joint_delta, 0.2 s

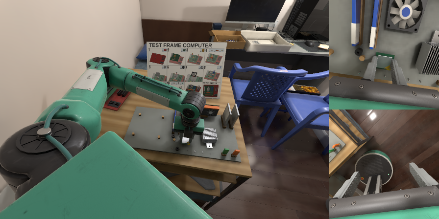R joints 113 56 -91 124 -69 97 -111, 442 -236 283, 0 0 -100, 0 -100 0, 110. L joints 73 51 -89 128 74 -87 109, 428 193 30, -1 0 -100, 53 -85 0, 30. Torso joints 605. Base. Head 40 47. Camera 116 51 575, 52 44 -73, 64 -77 0

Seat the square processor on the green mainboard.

L516503515508525484501470 B500500500
